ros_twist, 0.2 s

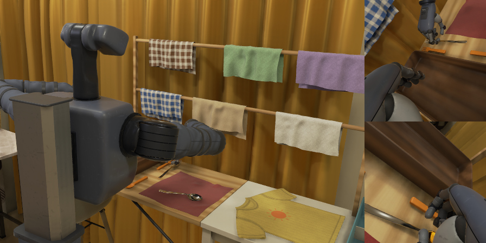R 625 35 32, 0 0 -100, 12 99 0, 8, tips 17 30 106, 18 64 108, 6 43 74, -10 40 66, -21 39 59. L 473 281 172, 0 0 -100, -75 66 0, 96, tips 15 12 123, 21 -106 124, 4 -106 125, -13 -107 122, -28 -104 102. Base. Camera -715 -689 680, 86 43 -28, 46 -89 4

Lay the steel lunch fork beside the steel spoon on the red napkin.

right_twist: {linear: {x: 0.000, y: 0.001, z: -0.006}, angular: {x: 0.00, y: 0.00, z: 0.00}}
right_gripper: {position: 0.009}
right_thumb: {thumb_x: 0.000, thumb_y: 0.000, thumb_z: 0.000}
right_index: {index_x: 0.000, index_y: 0.000, index_z: 0.000}
right_middle: {middle_x: 0.000, middle_y: 0.000, middle_z: 0.000}
right_ring: {ring_x: 0.000, ring_y: 0.000, ring_z: 0.000}
right_little: {little_x: 0.000, little_y: 0.000, little_z: 0.000}
left_twist: {linear: {x: 0.000, y: 0.000, z: 0.000}, angular: {x: 0.00, y: 0.00, z: 0.00}}
left_gripper: {position: 0.096}
left_thumb: {thumb_x: 0.000, thumb_y: 0.000, thumb_z: 0.000}
left_index: {index_x: 0.000, index_y: 0.000, index_z: 0.000}
left_middle: {middle_x: 0.000, middle_y: 0.000, middle_z: 0.000}
left_ring: {ring_x: 0.000, ring_y: 0.000, ring_z: 0.000}
left_little: {little_x: 0.000, little_y: 0.000, little_z: 0.000}
cmd_vel: {linear: {x: 0.000, y: 0.000}, angular: {z: 0.00}}
